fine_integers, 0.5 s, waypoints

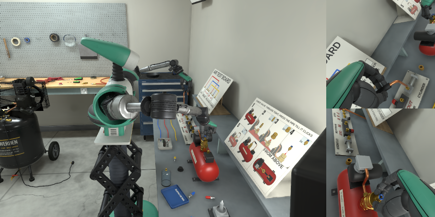R 485 -89 227, -1 0 -100, 68 73 -1, 12, tips 16 31 125, 24 58 126, 7 59 126, -10 40 66, -21 40 59. L 442 351 372, 1 0 -100, -87 50 -1, 8, tips 15 -35 124, 24 -58 125, 6 -58 125, -10 -43 56, -22 -42 51. Base. Camera 184 -1119 818, 6 93 -37, 100 -6 0
48543,-8908,22675,-11466,-29162,40,1226,1592,3095,12469,2397,5788,12570,663,5855,12567,-999,4028,6587,-2120,3958,5922,44233,35067,37220,-15662,27158,-52,810,1521,-3488,12355,2377,-5801,12527,602,-5794,12514,-1010,-4305,5583,-2217,-4219,5064,0,0,0

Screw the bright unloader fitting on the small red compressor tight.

48534,-8960,22527,-16204,-26773,151,0,1678,4556,12076,2288,5278,12324,597,5364,12262,-998,4029,6206,-2120,3958,5622,44277,35103,37226,-15662,27160,-55,0,1570,-4684,11958,2239,-5171,12264,627,-5261,12281,-1020,-4321,5570,-2181,-4227,5071,1,0,-1
